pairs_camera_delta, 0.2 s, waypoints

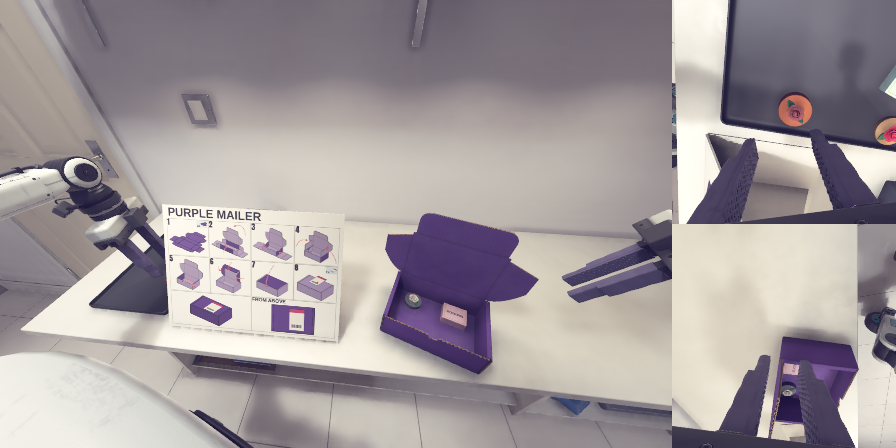R 459 120 435, -40 59 70, -45 54 -71, 30. L -459 102 598, 17 76 63, -22 -59 78, 57. Base. Head 26 38. Camera 553, 0 -79 -62

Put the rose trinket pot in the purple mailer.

R: position x=+0 y=+1 z=+0 rotation rx=-0.3 ry=+0.5 rz=+0.3 | L: position x=-6 y=+8 z=+30 rotation rx=+0.9 ry=+0.7 rz=+0.7 | base forward=+0 left=+0 turn_left=+0.0
